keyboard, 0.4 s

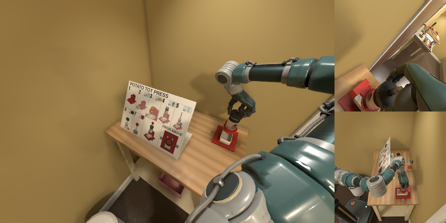R 341 371 432, 1 100 1, 96 -1 -26, 50, tips 12 13 124, 24 77 125, 7 79 126, -10 43 56, -22 42 51. Base. Camera 563, 0 64 77, 100 0 0

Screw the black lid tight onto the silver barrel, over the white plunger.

> d1 w1 q1 x15 thumb 1 0 -1
